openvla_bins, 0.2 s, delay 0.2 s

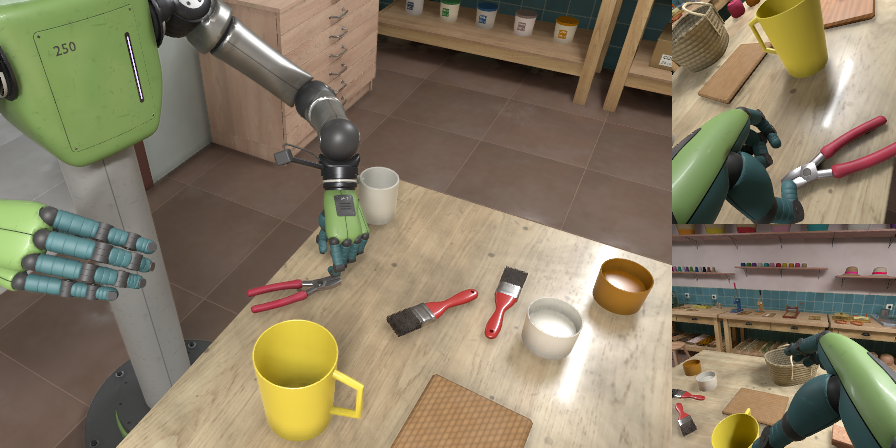R -221 25 567, 65 29 71, 74 1 -68, 96, tips 15 -12 123, 21 106 124, 4 106 125, -13 107 122, -28 104 102. L -17 72 1026, -20 80 57, -29 -61 74, 25, tips 16 -19 106, 17 -75 108, 6 -44 74, -10 -40 66, -21 -39 60. Camera 768, 0 -77 -64

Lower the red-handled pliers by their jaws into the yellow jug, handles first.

128 128 128 128 128 128 255 128 128 128 128 128 128 128 128 128 128 128 128 128 128 128 128 129 128 128 128 129 66 128 128 128 128 128 128 128 128 128 128 128 128 128 128 128
